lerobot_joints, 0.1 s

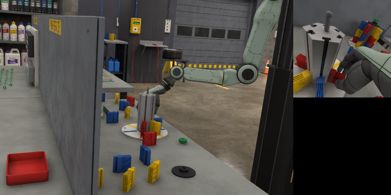R joints 26 3 88 16 -54 1, 590 -153 70, 13 25 -96, 90 -44 0, 22, tips 19 35 148, 31 76 150, 9 76 150, -14 51 68. Torso joints 785. Base. Camera 1093 1260 510, -32 -92 -23, -95 31 7
{"j1.pos": 25.7, "j2.pos": 3.2, "j3.pos": 88.0, "j4.pos": 15.9, "j5.pos": -54.0, "j6.pos": 0.8, "grip.pos": 19, "thumb_x.pos": 19.2, "thumb_y.pos": 34.9, "thumb_z.pos": 148.3, "index_x.pos": 31.3, "index_y.pos": 75.7, "index_z.pos": 149.8, "middle_x.pos": 8.7, "middle_y.pos": 75.9, "middle_z.pos": 149.8, "ring_x.pos": -13.7, "ring_y.pos": 51.0, "ring_z.pos": 68.0, "t1.pos": 784.8, "forward.pos": 0.0, "left.pos": 0.0, "turn_left.pos": 0.0}

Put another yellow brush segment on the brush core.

{"j1.pos": 25.7, "j2.pos": 4.4, "j3.pos": 91.4, "j4.pos": 12.8, "j5.pos": -58.3, "j6.pos": 2.0, "grip.pos": 29, "thumb_x.pos": 19.3, "thumb_y.pos": 29.8, "thumb_z.pos": 148.3, "index_x.pos": 31.3, "index_y.pos": 82.3, "index_z.pos": 149.8, "middle_x.pos": 8.7, "middle_y.pos": 82.5, "middle_z.pos": 149.8, "ring_x.pos": -13.7, "ring_y.pos": 50.3, "ring_z.pos": 73.3, "t1.pos": 784.8, "forward.pos": 0.0, "left.pos": 0.0, "turn_left.pos": 0.0}
